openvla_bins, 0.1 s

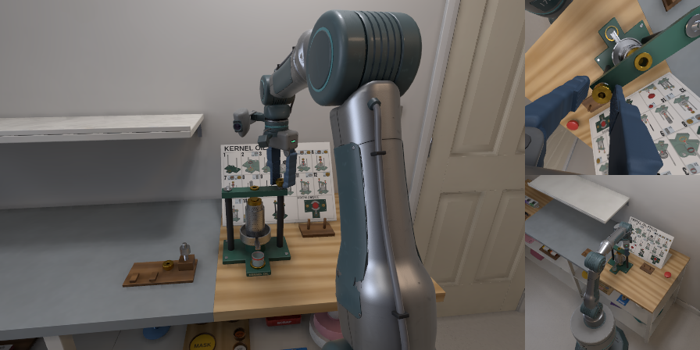R 41 15 786, 2 93 36, -68 -26 69, 37. Base. Camera 515, -1 -94 -35

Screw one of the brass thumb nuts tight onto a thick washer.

126 129 125 128 86 112 105 128 128 128
